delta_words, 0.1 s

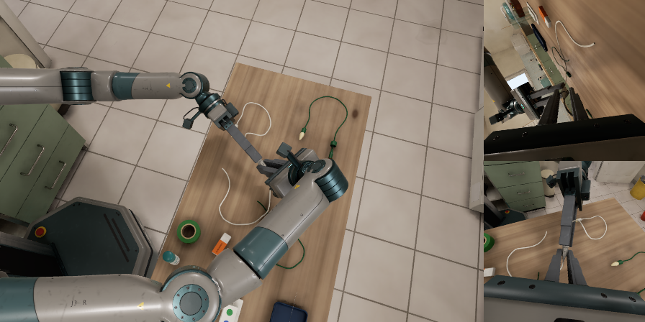R 59 847 333, -41 80 43, 73 1 68, 15. L 36 843 359, 66 28 -70, 4 91 41, 25. Camera 1742, 0 92 38, 100 0 0

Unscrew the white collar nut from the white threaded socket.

R right 0 tipaway 0 close 15 L right 0 tipaway 0 close 25
